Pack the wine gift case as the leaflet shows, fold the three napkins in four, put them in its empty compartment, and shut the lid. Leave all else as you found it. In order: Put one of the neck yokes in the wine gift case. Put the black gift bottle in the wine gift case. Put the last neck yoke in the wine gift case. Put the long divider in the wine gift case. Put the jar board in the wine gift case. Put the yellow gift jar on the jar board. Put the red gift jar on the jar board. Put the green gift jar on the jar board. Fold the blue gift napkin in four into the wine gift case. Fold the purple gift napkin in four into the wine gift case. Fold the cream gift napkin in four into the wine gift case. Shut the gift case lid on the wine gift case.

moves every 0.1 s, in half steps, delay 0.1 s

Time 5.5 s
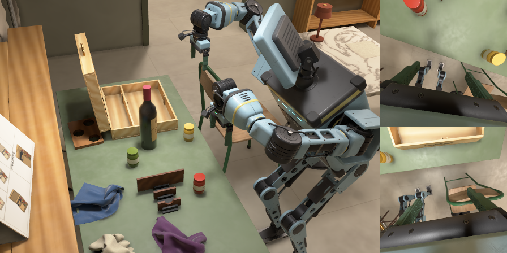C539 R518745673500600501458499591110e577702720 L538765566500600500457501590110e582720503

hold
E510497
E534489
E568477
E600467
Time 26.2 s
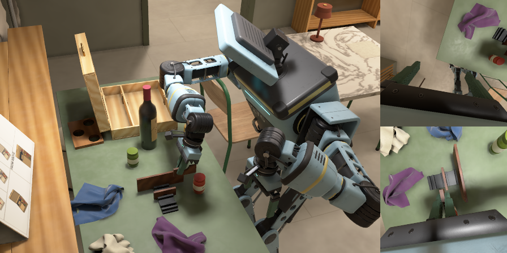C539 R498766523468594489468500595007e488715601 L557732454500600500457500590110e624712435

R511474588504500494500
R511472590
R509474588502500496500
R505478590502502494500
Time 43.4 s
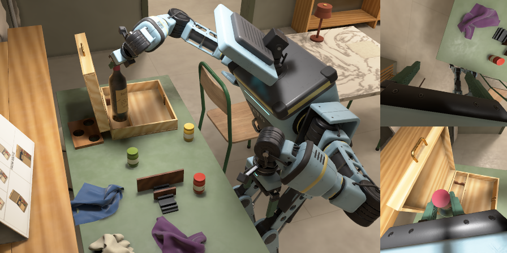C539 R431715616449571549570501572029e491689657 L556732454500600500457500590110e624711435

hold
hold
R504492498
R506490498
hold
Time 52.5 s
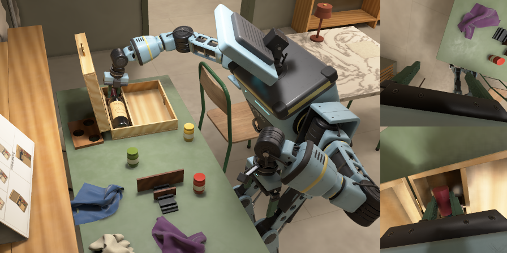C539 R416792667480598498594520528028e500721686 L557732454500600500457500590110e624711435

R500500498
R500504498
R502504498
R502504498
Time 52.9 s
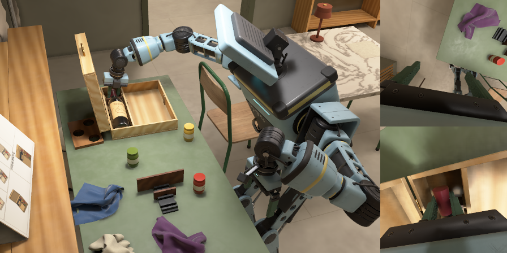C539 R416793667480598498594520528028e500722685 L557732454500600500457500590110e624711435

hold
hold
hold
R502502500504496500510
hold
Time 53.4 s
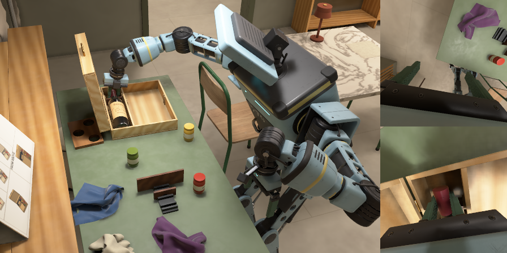C539 R416794667480598498594520528029e500722685 L557732454500600500457500590110e624711435

hold
R500502502502500500500
hold
hold
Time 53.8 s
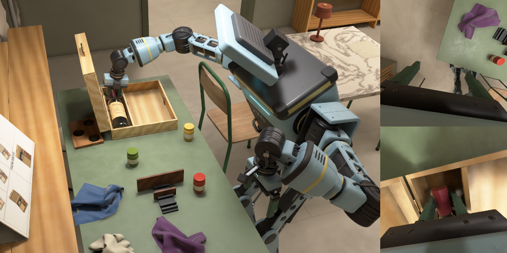C539 R416794667480598499594519529038e500722685 L557732454500600500457500590110e624711435

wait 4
R498502502
hold
hold
hold
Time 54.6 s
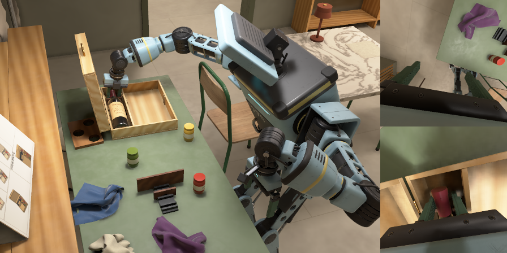C539 R416794667480598500594519529038e500722685 L557732454500600500457500590110e624711435

R504480500
R508458500500500500503
R514438498
R520428496500498500500
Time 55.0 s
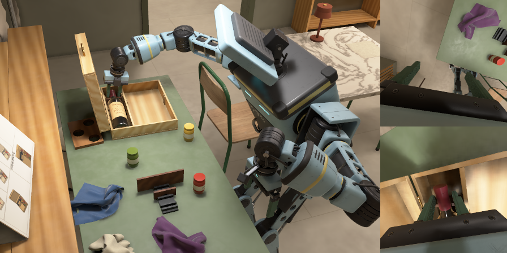C539 R417786667480598500594519529041e502720687 L557732454500600500457500590110e624711435

R526432488502492498500
R532442476506484498500
R536458466508476496500
R540468462510472496500e508486510
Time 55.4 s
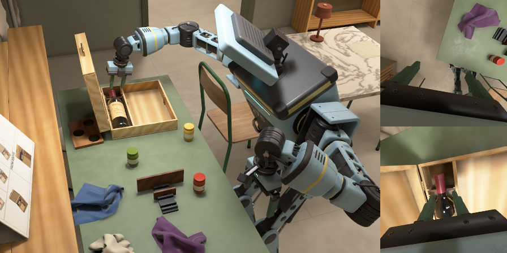C539 R424773663481598501590517540041e506717691 L557732454500600500457500590110e624711435

R542470458510470496500
R544472456510470494500
R546474456510468494500
R544474456510468496500
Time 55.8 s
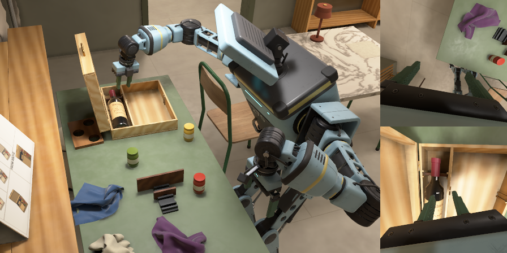C539 R434767653483599505578510561041e507715693 L557733454500600500457500590110e624711435

R544474456510470496500
R544474454510470494500
R544478450510468496500
R542484446508468498500e492486488
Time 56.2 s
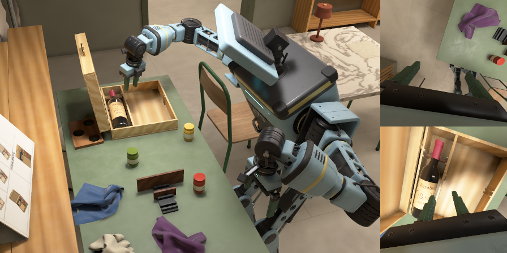C539 R444761643484598509562503579041e507713692 L557732454500600500457500590110e624711435

R545488436506470500500 Le496508498
R547492426502472502497
R545496420502470504497
R545498418500470504500e480482474
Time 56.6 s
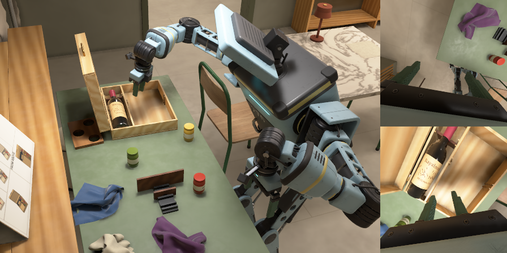C539 R453759627480598508542501591038e504711688 L557732454500600500457500590110e623712435

R545502420500472504500e478482472
R545500420500470504500
R545500418500470504500
R545500416500470506500
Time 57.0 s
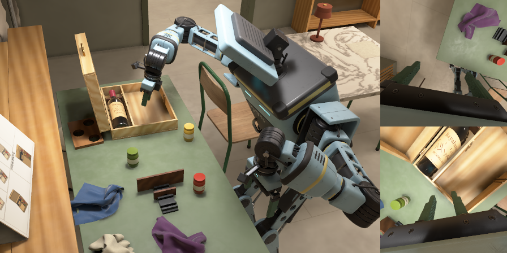C539 R463759609476597504521501598038e498708681 L557732454500600500457500590110e623712435

R545500418502470506500
R545500418502470504500e468484444
R545500418500470504500e471482436
R545502416500472504500e473480436
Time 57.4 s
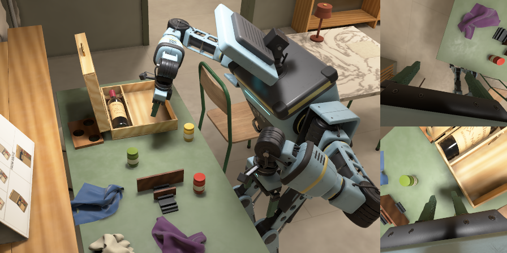C539 R472759591471596499498500600038e491705669 L557732454500600500457500590110e623712435

R541506416500474504500
R533508416500476504497
R523512412500484502500
R515518412500490502500
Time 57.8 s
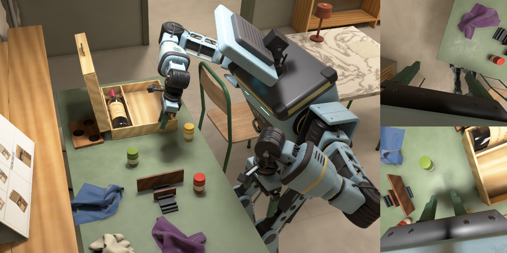C539 R480761572469595495481499598035e485703651 L557732454500600500457500590110e623713435

R511520412498492502500e487498412
R509522410498494500500
R509522412498494500500
R509522410498494502500
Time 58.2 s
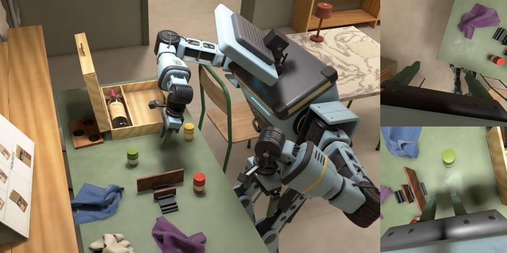C539 R482766552469595493476500597035e483704631 L557732454500600500457500590110e623712435

R507520410498494502500
R507522410498494502497e511512414
R509522412500494502500e515512418
R509522412500492502500e519516420
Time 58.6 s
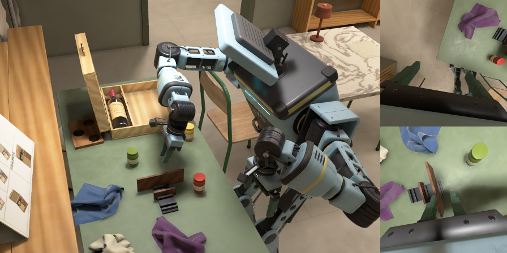C539 R483771532468594491472499596032e485707612 L557732454500600500457500590110e623712435

R505528420498492502500e521520426
R499532430
R492544450
R486552470
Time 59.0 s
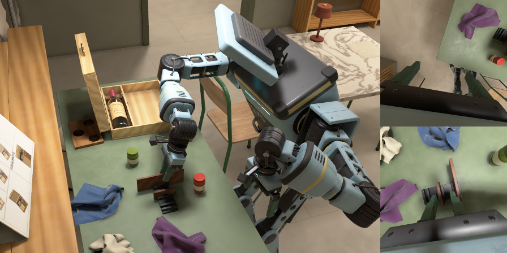C539 R483778517467594490468500595032e489713598 L557732454500600500457500590110e623712435

R484546484
R488534492
R492518498
R498504500500498500500
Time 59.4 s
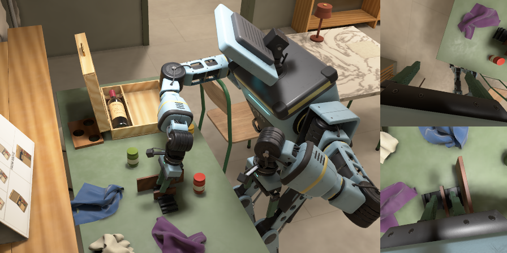C539 R480786515467594489468500595032e490718596 L557732454500600500457500590110e623712435

hold
hold
R498506500
R498512498500500500496
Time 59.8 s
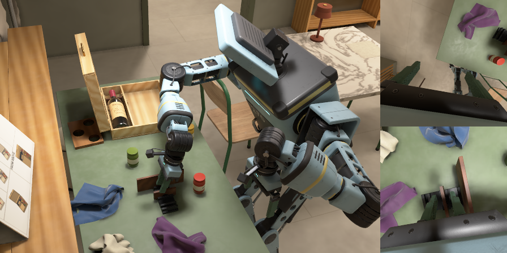C539 R480786515467594489468500595032e490718596 L557732454500600500457500590110e623712435

R498518498
R496520496500498500497
R496524496
R496522496
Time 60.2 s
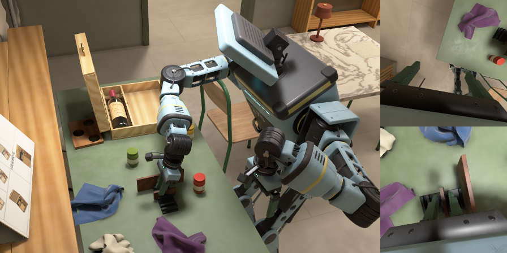C539 R479791514468594489467500594025e490721595 L557732454500600500457500590110e623712435

R498516498e502502496
R500510498
hold
hold
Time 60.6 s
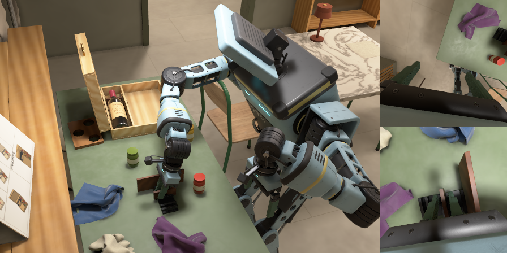C539 R479793514468594489467500594025e491722594 L557732454500600500457500590110e623712435

R498500500500500500475
hold
hold
hold
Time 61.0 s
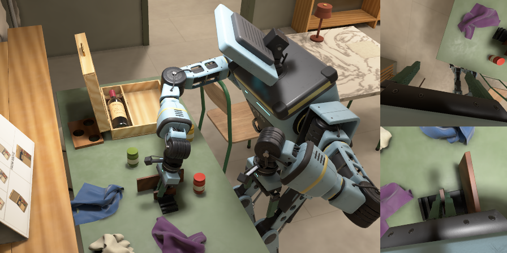C539 R479793514468594489467500594007e491722594 L557732454500600500457500590110e623712435

hold
hold
R500480500
R500456500
R500436500
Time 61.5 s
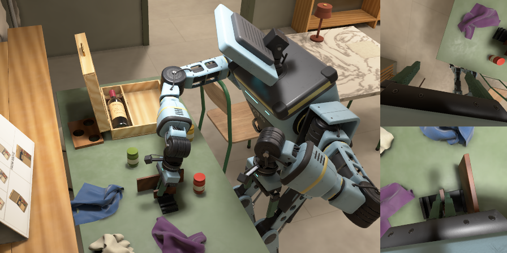C539 R479788514467594489467500594007e490720595 L557732454500600500457500590110e623712435

R502424504
R500422514e494452522
R498430528500500500500e490452534
R498448552e484462550
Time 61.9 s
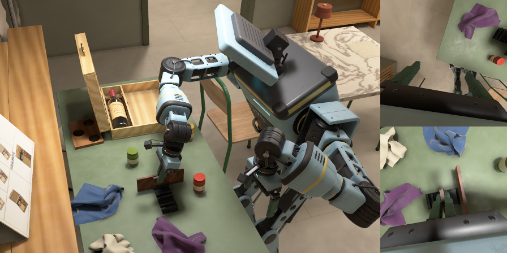C539 R479772517467594488466500594007e489710599 L557733454500600500457500590110e623712435

R497462574500502500500
R497470584
R497476590
R497476592502502500500
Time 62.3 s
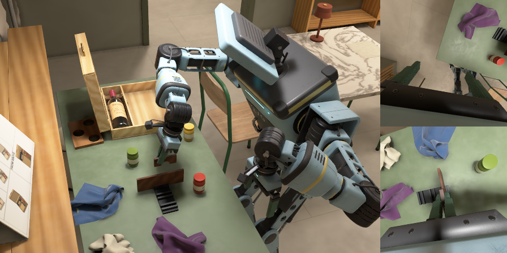C539 R479765535467594488467500594007e484705617 L557733454500600500457500590110e624712435

R493478590e493482586 Le500502500
R487484588e497482588
R479490590
R469494588500502500500
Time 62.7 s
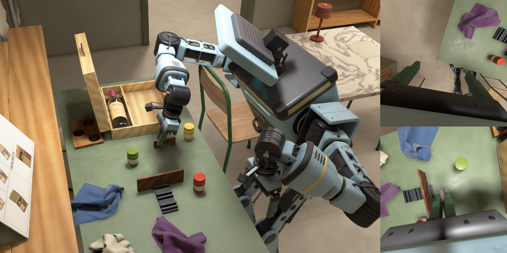C539 R476761554467594489468500595007e483702636 L557732454500600500457500590110e624712435

R463500588
R461502586
R461502586e519508584
R461500586e525506582 Le498500500
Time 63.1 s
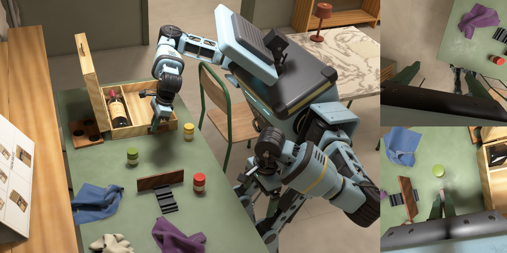C539 R468761574467594489469500595007e486705657 L557732454500600500457500590110e624711435

R461500586e529510580
R461504586e531516576
R459498584
R461500586500502500500
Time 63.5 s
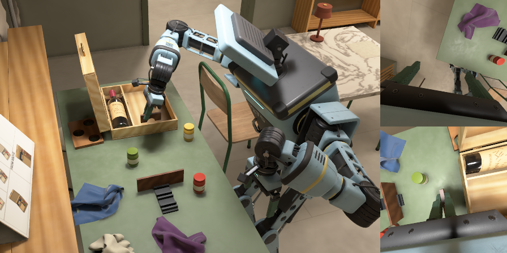C539 R460761593467594489469500595007e493708674 L557732454500600500457500590110e624712435

R461502586
R461500586
R461502586
R461502586
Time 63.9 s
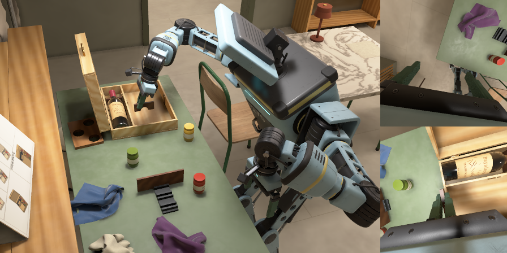C539 R452762612468594489469500595007e502712687 L557733454500600500457500590110e624712435

R459500584
R455502584500502502500
R453504580
R445508574e516500514 Le500500502
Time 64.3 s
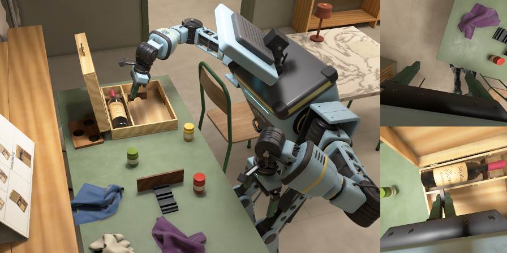C539 R442762630467594489470501595007e510715695 L557732454500600500457500590110e624712435

R439510569
R435512567
R433516567
R431512565
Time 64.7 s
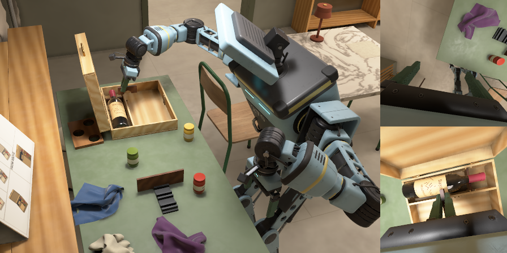C539 R429765645468594489470501595007e510716695 L557732454500600500457500590110e624712435

R433514563
R439518557
R450524550
R464536536e484502486
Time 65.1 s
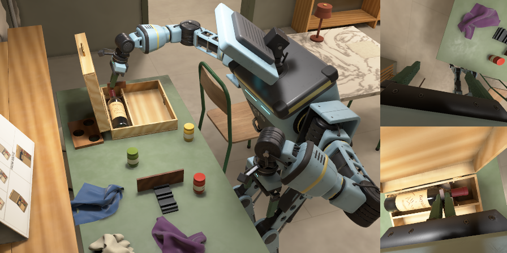C539 R416769659468594489470501595007e505716691 L557732454500600500457500590110e624712435

R480548518e490502490
R490546506
R496534500
R500520500
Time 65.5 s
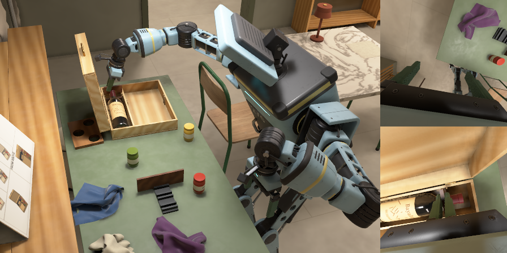C539 R413778661468594489470500595007e504718689 L557732454500600500457500590110e623712435

hold
hold
hold
R502502500
R502504500
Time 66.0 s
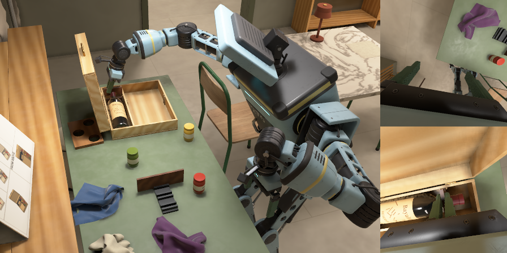C539 R413779661468594489470500595007e504718689 L557732454500600500457500590110e623712435

R500506500
R500508498
R500508498
R500508500
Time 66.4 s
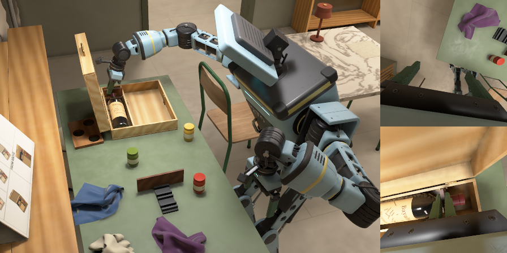C539 R413781661468594489470500595007e504718689 L557732454500600500457500590110e623712435

R500510500
R500510500
R500510500
R500512500
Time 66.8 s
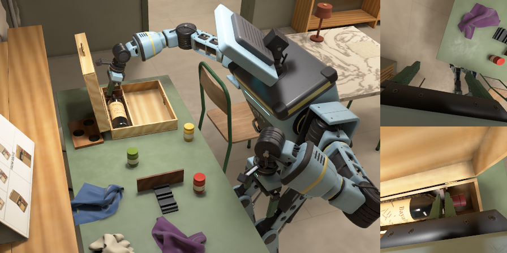C539 R413783661468594489470500595007e503719689 L557732454500600500457500590110e623712435

R500512500
R500510502
R502508502
R502510502
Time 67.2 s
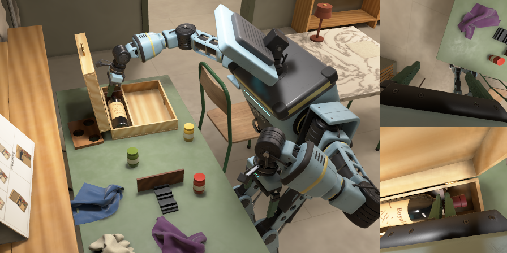C539 R413784661468594489470500595007e503719689 L557732454500600500457500590110e623712435

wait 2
R500504500500500500517
R500500500
R500498500
hold
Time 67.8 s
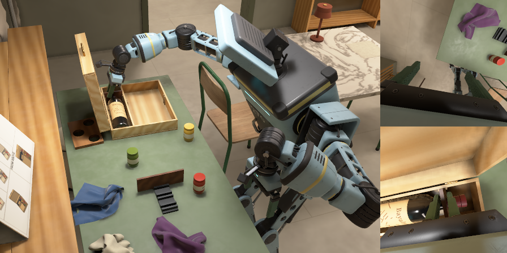C539 R413785661468594489470500595024e503719689 L557733454500600500457500590110e623712435

hold
hold
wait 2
R502480502500500500503
R504458502500500500506
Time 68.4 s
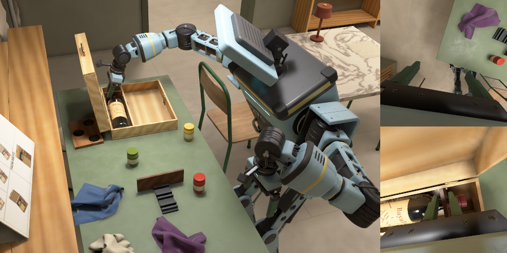C539 R413784661468594489470500595024e504719689 L557732454500600500457500590110e623712435

R510438496
R518432486
R534446472502500498500
R548462456502500496500
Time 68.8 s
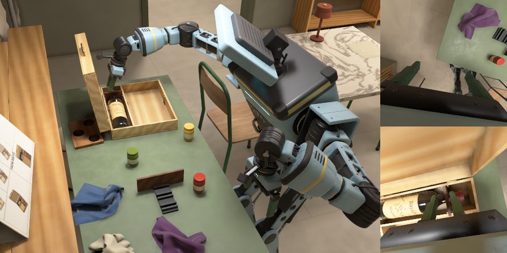C539 R416771659467594489470500595030e507717692 L557732454500600500457500590110e623712435

R558476445502498494500
R565482437502498492500e510492510
R569484433502500492500e504490504
R569484433502500494500e504494502
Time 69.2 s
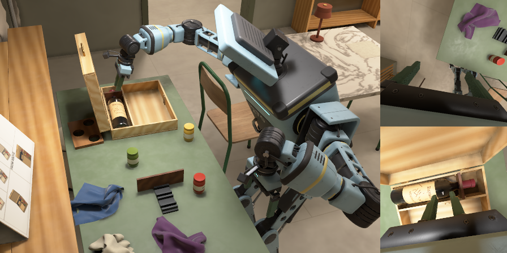C539 R429765646471595491469500595030e509715694 L557732454500600500457500590110e623712435

R569486433502498494500e500496496
R567486435502498494503e494492492
R565488431500500492500e488488484
R559492427500500492500e478488478
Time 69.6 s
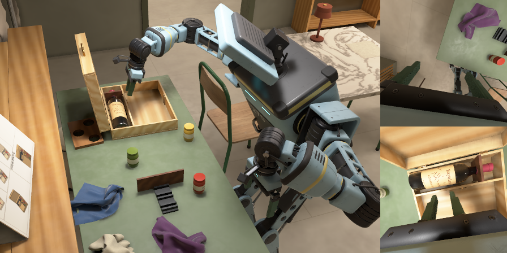C539 R444762632475596492469499595033e508713693 L557732454500600500457500590110e623712435

R553498420502498494500e470486468
R547502416502498494500e464484460
R543504414e460482450
R541506412500500494500
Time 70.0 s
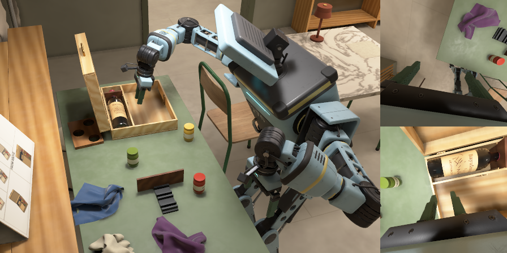C539 R455762614479597494469499595033e500710684 L557732454500600500457500590110e623712435

R541506414500500494500
R541506414502498494500
R541506414502498494500
R539506414e467486428
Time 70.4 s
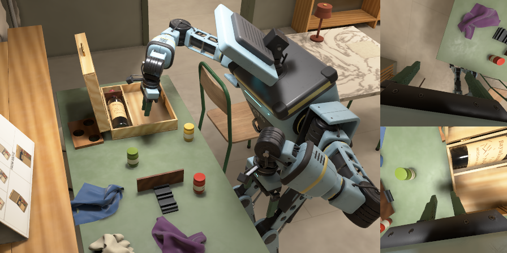C539 R463763595482598495468499595033e491707670 L557732454500600500457500590110e623712435

R539506414500500496500e471482426
R541504414500500494500
R541504414500500494500
R541508414502498494500
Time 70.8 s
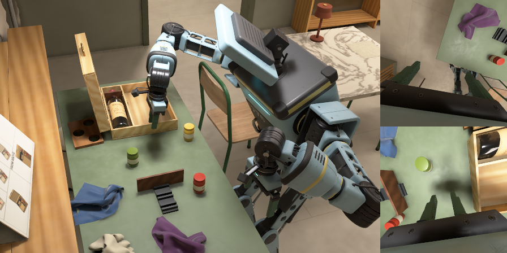C539 R472764575486599495468500595033e485705652 L557732454500600500457500590110e623712435

R541506412e485496410
R541506414500500496500e493490412
R539506416500500496500
R537510418502498496500
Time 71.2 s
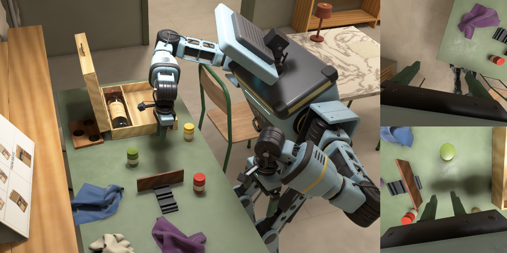C539 R481766556489599497468500595033e483704632 L557733454500600500457500590110e623712435

R533518418500498496500
R529530422
R519540436500500498500
R510544450
